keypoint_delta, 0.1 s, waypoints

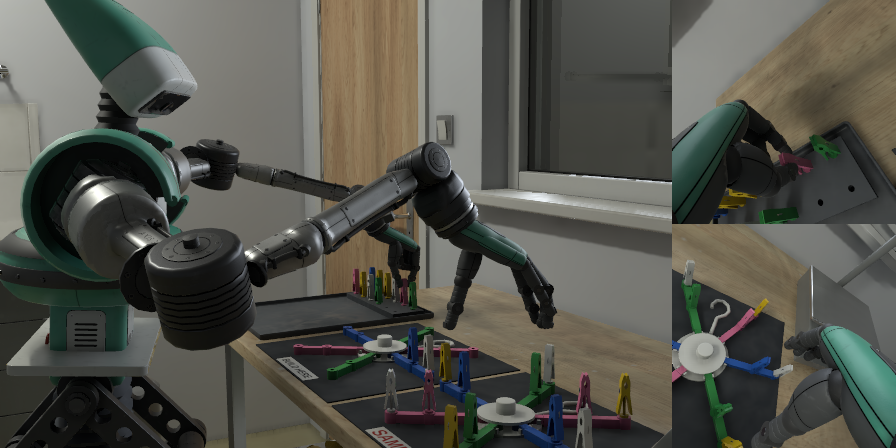R 200 254 995, 0 100 0, 99 0 14, 96, tips 15 -12 123, 21 106 124, 4 106 125, -13 107 122, -28 104 102. L 150 367 1792, 0 100 0, -91 0 -42, 0, tips 15 -37 124, 16 -59 125, 7 -44 67, -9 -40 59, -21 -40 53. Base. Camera 441, 0 13 99, 100 2 0

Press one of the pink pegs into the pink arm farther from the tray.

R500500500500500500500499500 L500467499496501498504500502t504471487i505529486m500499496r499498497l500500499 B500500500
